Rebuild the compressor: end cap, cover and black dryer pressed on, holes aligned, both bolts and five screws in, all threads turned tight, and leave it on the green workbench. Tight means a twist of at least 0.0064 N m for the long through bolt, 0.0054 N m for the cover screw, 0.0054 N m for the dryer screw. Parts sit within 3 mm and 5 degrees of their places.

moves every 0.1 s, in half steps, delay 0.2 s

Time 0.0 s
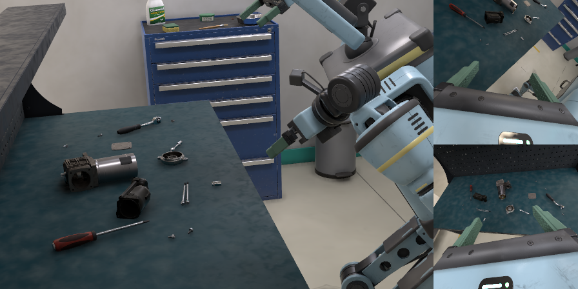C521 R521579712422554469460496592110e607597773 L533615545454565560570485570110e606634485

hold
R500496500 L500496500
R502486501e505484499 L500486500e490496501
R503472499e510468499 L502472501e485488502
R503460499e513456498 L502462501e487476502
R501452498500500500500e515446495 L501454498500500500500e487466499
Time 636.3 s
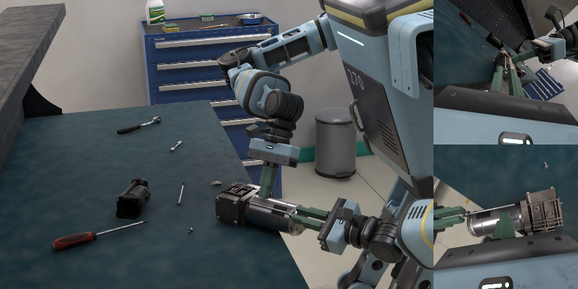C521 R521661579475590465419500558000e511606671 L539663561419498558545435561013e623619481

L499504497555500463500
L498502499515500490486
L498500499466500522500
L499498502426498549500
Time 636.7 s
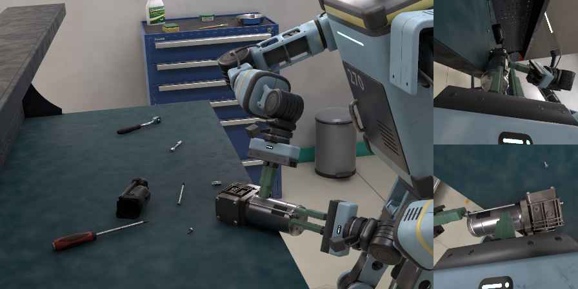C521 R521661579475590465419500558000e511606671 L539663561419498558522406527007e621618480

L499498502409498562500
L499498502413498560500
L499500502445500537500
L498500499485500510510
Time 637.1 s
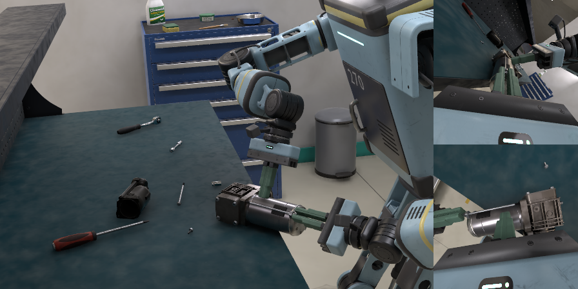C521 R521661579475590465419500558000e511606671 L539663561419498558553454571007e624619481

L497502498535500477507
L495504497574502451500
L496504495590502439500
L498504496587502440500
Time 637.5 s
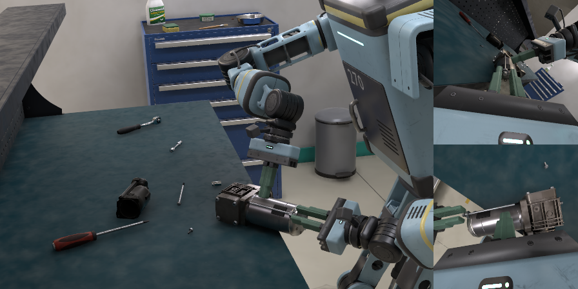C521 R521661579475590465419500558000e511606671 L539663561419498559545435560014e623619481

L499504497556502461500
L498502499513500489486
L500500500465500523500
L499498502426498549500
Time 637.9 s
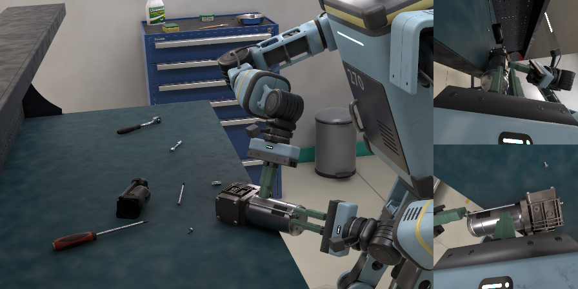C521 R521661579475590465419500558000e511606671 L539663561419498558522407528007e621618480

L501498503410498561500
L501498503414498558500
L500500500445500537500
L498502499487500511510
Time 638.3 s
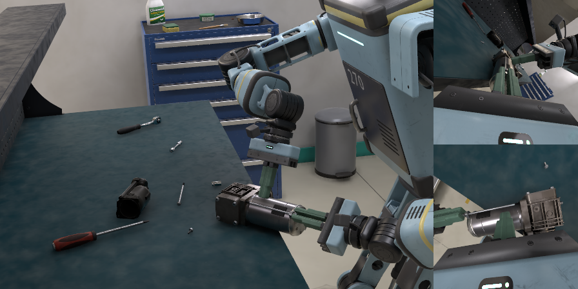C521 R521661579475590465419500558000e511606671 L539663561419499558552454572006e624619481

L497502498535500477507
L497504498574502451500
L496504495590502439500
L498504496587502440500
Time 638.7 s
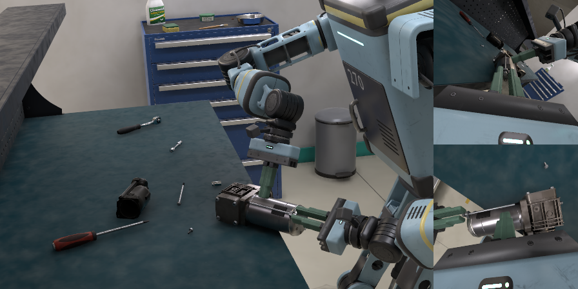C521 R521661579475590465419500558000e511606671 L539663561419498558545434560013e623619481

L499502497556502461500
L498502499513500489486
L498500499465500523500
L499498502428498550500
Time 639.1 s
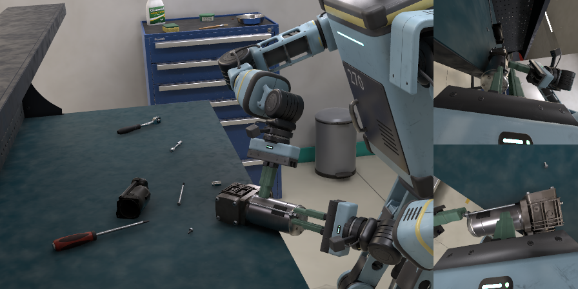C521 R521661579475590465419500558000e511606671 L539663561419498558522406528007e621618480

L501498503410498561500
L501498503413498560500
L499500502445500537500
L498502499481500512500
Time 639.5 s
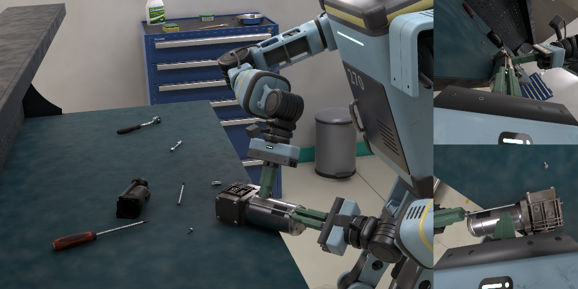C521 R521661579475590465419500558000e511606671 L539663561419498558552454572006e624619481

L498502499
hold
L498502499508500495510
L497502498539500474507
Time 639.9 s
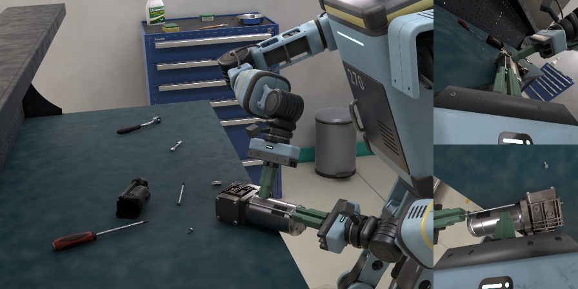C521 R521661579475590465419500558000e511606671 L539663561419498559555463575006e624619481

L495502497572502450500
L496504495588502438500
L496504495584502441500
L497502498555500463500
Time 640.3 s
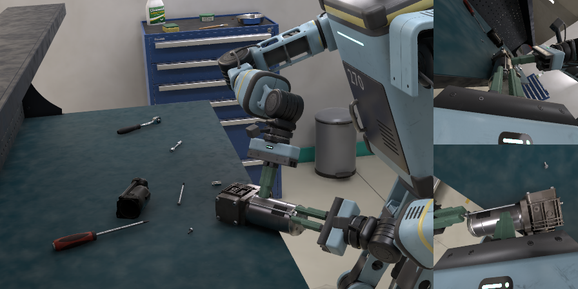C521 R521661579475590465419500558000e511606671 L539663561419499559536419547013e622618480

L498502499515500490486
L500500500465500523500
L502498501426498549500
L502498501410498561500
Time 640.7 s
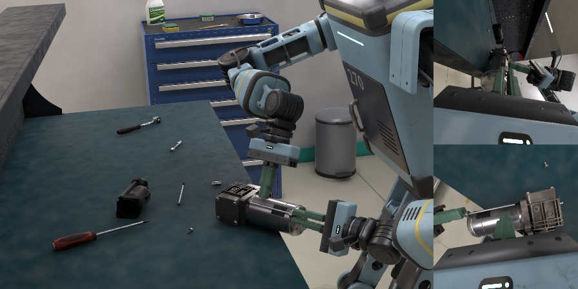C521 R521661579475590465419500558000e511606671 L538663561419499559528412537006e621618480

L502500501414500558500
L500500500445500537500
L498502499485500510510
L498504496534500478507
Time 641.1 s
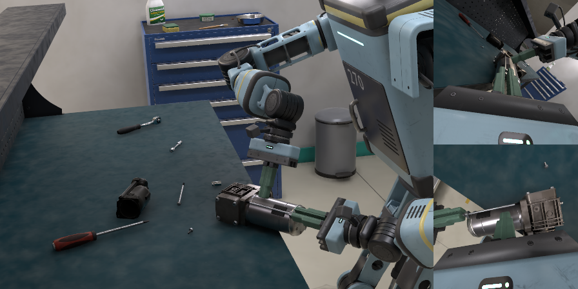C521 R521661579475590465419500558000e511606671 L539662562419499558554461574006e624619481

L498504496574502451500
L497504498591502438500
L497504498587502440500
L498502496555500463500
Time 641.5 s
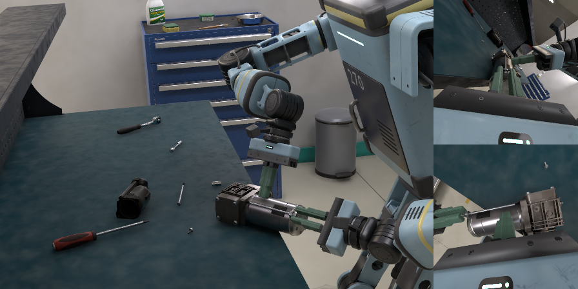C521 R521661579475590465419500558000e511606671 L539663561419498559541427554013e622619480

L498500496513500489486
L500500500466500522500
L499498502426500549500
L501498503410498561500
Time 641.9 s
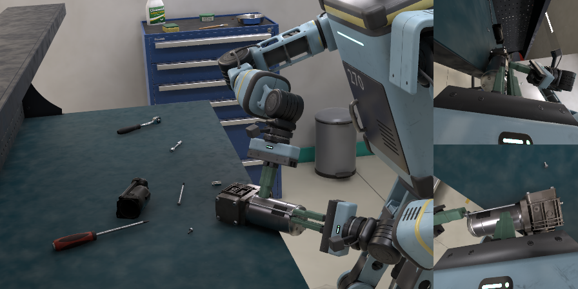C521 R521661579475590465419500558000e511606671 L539663561419499559528411537006e621618480

L501500503413498560500e525512513
L500500500444500539500
L498502499485500510510
R499522502 L497504498535500477507
